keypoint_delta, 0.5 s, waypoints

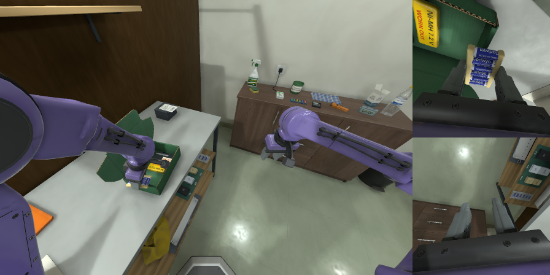R 255 439 347, 0 98 21, -100 0 0, 39. L -270 508 280, -31 95 2, -7 0 -100, 51. Base. Head 0 44. Camera 621, 0 69 72, 100 0 0

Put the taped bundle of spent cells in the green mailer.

R500500500 L506494556492500527513500501 B500500500
